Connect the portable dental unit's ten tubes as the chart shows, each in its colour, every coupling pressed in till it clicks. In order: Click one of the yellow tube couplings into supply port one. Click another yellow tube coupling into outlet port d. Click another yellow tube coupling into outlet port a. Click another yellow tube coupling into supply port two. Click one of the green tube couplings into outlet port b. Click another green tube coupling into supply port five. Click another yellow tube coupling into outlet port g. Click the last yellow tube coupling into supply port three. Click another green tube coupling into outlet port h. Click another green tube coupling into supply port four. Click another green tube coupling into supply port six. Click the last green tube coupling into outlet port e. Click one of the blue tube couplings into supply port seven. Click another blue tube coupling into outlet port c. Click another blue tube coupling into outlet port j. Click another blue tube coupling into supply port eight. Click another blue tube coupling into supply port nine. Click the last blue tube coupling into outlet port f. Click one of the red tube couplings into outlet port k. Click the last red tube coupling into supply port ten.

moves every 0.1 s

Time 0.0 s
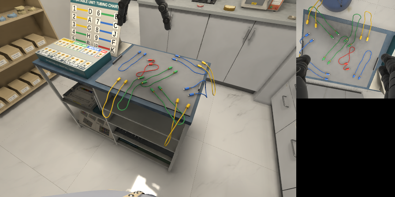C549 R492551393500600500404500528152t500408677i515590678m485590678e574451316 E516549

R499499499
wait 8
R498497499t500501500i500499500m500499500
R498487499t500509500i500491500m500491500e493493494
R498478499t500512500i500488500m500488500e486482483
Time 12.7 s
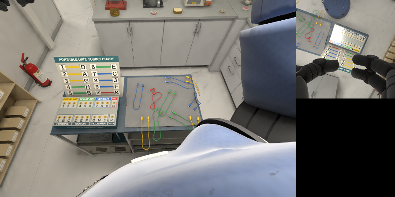C559 R407550358499600499404499471025t500475659i515522660m485522660e519446354 E475558

R552522518499515500500e548516528
R551522518499515500500e547516525
R552522518499514499500e547517522
R552521519499514499500e547518519
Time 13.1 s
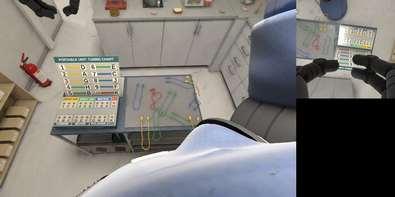C559 R430561367498600498400498494025t500475659i515522660m485522660e542453365 E475558

R552522519499514499500e548520517
R552522519499514499500e548520514
R552521519499514499500e548520512
R552521519500514499500e548521510
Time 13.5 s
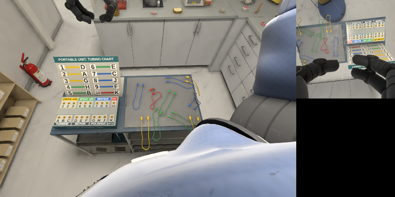C559 R454571377498600497401498516025t500475659i515522660m485522660e564461371 E475558

R551521518499514499500e548522507
R552522519499514499500e548523505
R552522519500515499500e548524503
R552522519499515499500e547525501
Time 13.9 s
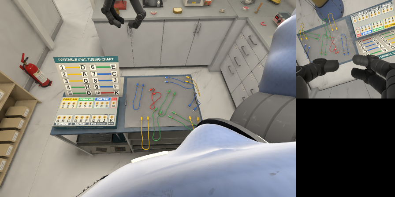C559 R477581386497600496407499537025t500475659i515522660m485522660e586471373 E475558

R552521519499514499500e546526498
R552521519500514499500e545526496
R551521519500514499500e544528495
R551521519499514499500e542527493
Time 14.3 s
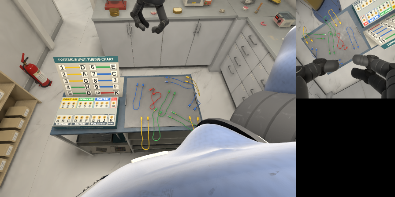C559 R500591396496600495418500557025t500475659i515522660m485522660e607483371 E475558

R552522519499514498500e540527491
R552521519500514498500e539528490
R551521519500514498500e538529489
R551521520499514499500e536528488
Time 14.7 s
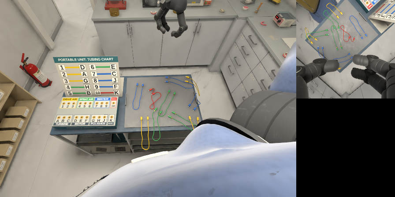C559 R524602406496600493432502573025t500475659i515522660m485522660e624495367 E475558

R552521520499514499500e533528487
R552520520500514498500e531526486
R552521520500514498500e528527487
R552521520500515498500e525526487
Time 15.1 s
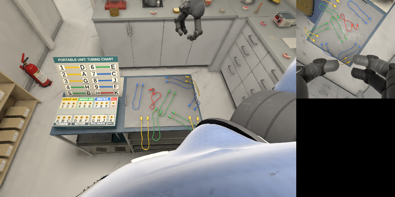C559 R547612415495600492450505586025t500475659i515522660m485522660e639507360 E475558

R552521520500515498500e523525487
R551520521500514498500e520523488
R552521521499514498500e517522490
R550524520499514498500e514522492
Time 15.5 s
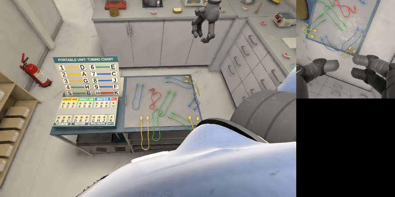C559 R571623425494599490471508595025t500475659i515522660m485522660e648518354 E475558

R545532517500514498500e510521495
R537540515500514498500e505517499
R524549510500514498500e498515506
R512555505500514497500e495516510
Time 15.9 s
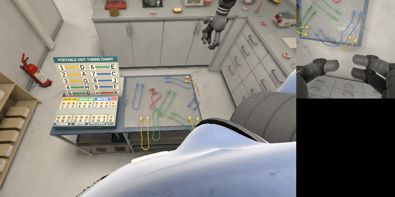C559 R587641431494599489492511599025t500476659i515522660m485522660e650526354 E475558

R504558501500515498500e492517513
R500559500500515499500e489515515
R499559500500514499500e485515518
R499559499500514499500e485518518
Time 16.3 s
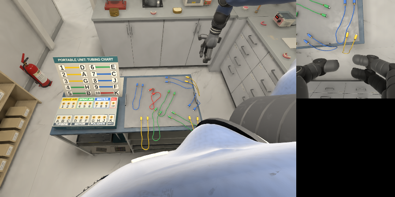C559 R589669432495599487515513598025t500476659i515522660m485522660e645532361 E475558

R498559499501514499500e483520519
R498558499501514499500e481522520
R498555500501513499500e483524518
R498550500501512499500
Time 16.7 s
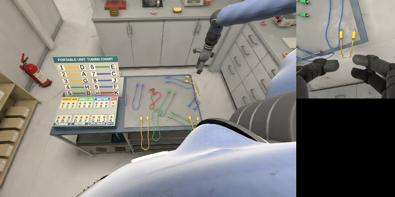C559 R589695432495599487535514592025t500476659i515522660m485522660e638540369 E475558

R498541500501509500500
R498530500501506501500e496529505
R498515500e501524500
R498503499e500510500
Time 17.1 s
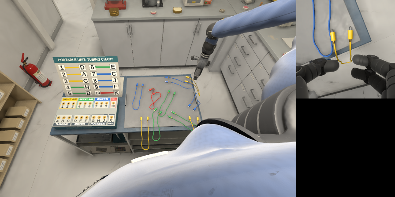C559 R589710432494599487544515588025t500476659i515522660m485522660e635551371 E475558

R498498499501500500500
hold
hold
hold
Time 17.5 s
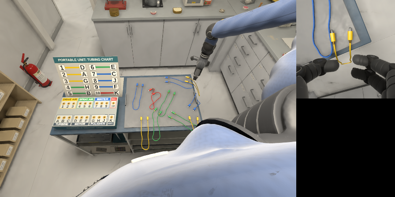C559 R588710432494599487544514589025t500476659i515522660m485522660e635551371 E475558

R499498500
R498498501
hold
hold
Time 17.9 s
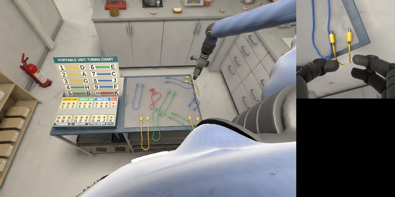C559 R588710433494599487544514589025t500476659i515522660m485522660e635551371 E475558

hold
R494503501503499499500t500502500i500499500m500499500e498510502
R487510504506497497500t500505498i500497499m500497499e495515503
R484516506508495496500t500504500i500497500m500497500e494519503
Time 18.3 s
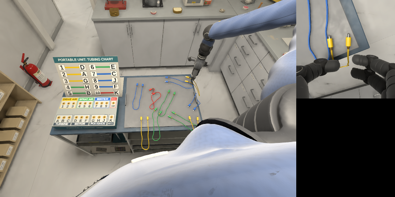C559 R584713435497600493542508591020t500478658i515521660m485521660e634554372 E475558

R482518507509495496500t500504499i500497499m500497499e494524503
R489517503506497497500t500500501i500498500m500498500e497524500
R496512500503499499500t500502499i500497499m500497499e498520500
R499508499t500498500i500500501m500500501e500515498
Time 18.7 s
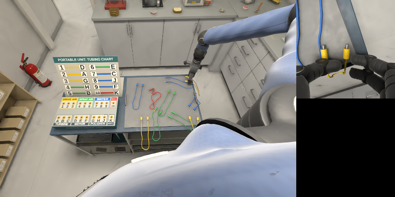C559 R581721436500600500538500592015t500481658i515518659m485518659e633562372 E475558

R499504499t500499500e500511498
R500501499i500501501m500501501
hold
hold
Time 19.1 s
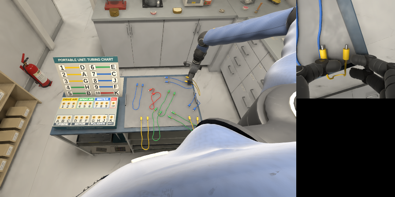C559 R581722437499600500538501592017t500480658i515519660m485519660e634565371 E475558

Rt500500502
Rt500505501i500495500m500495500
R499498498
Rt500505500i500495500m500495500
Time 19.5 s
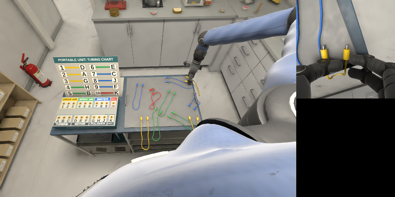C559 R581721436499600499538501592009t500484659i515515660m485515660e634564371 E475558

R500499499t500504500i500495500m500495500
R500499499t500503500i500495500m500495500
Rt500503500i500495500m500495500
Rt500504500i500499500m500495500
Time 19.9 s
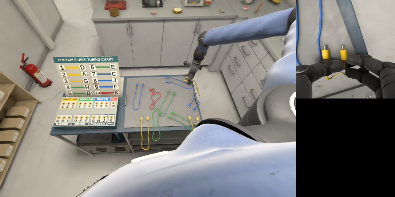C559 R581721436500600500538500592001t500487659i515510660m485510660e634564371 E475558

Rt500501499i500498499m500499499
Rt500505496i500495497m500496497
Rt500509493i500492495m500494495
R499497499t500510493i500492496m500493496
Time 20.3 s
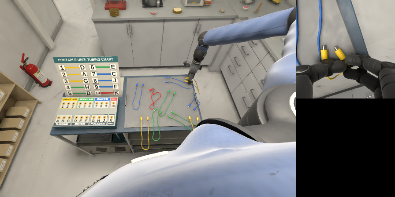C559 R581722436500600500538500592000t500491656i515508658m485505657e634564371 E475558

R499495499i500493497
R500493498t500505498i500495499m500498500
R500490498t500502500i500497500m500501502
R499486499t500500501i500498501m500502502
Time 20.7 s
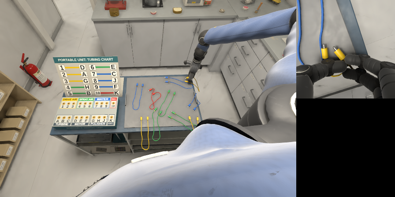C559 R581719436500600500538500592000t500491657i515507659m485505658e635563370 E475558

R499481499t500501500i500498500m500501501
R500481499
R499483499
R499488499i500498499m500499500
